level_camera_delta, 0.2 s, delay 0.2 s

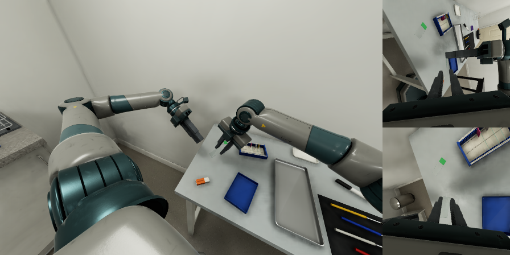R 140 480 421, -21 95 22, 56 30 -77, 24. L 36 439 446, 63 58 -52, 44 -82 -37, 20. Base. Camera 568, 0 63 77, 100 0 0

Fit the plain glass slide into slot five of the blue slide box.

R481493496509473503497 L519518484484497482500 B500500500
